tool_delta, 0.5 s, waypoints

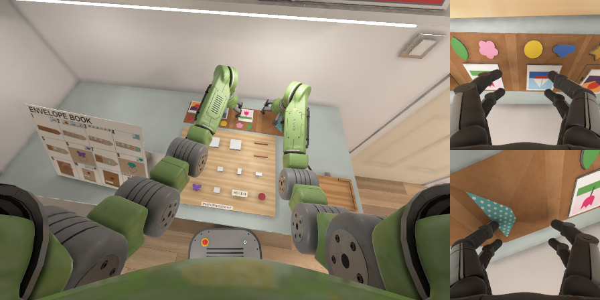R 243 658 578, -2 90 45, -89 -22 40, 87, tips 18 -51 147, 18 51 146, -18 51 146, -18 -51 147. L 14 645 586, 5 96 28, -98 0 18, 76, tips 18 45 147, 18 -46 147, -18 -44 147, -18 44 147. Base. Head 0 60. Camera 691, 0 87 50, 100 0 0

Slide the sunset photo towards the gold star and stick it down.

R501499504499500500501t500499500i500500500r500500500 L463622511500495502498t500500500i500501500m500500500r500500500 B500500500 E500500
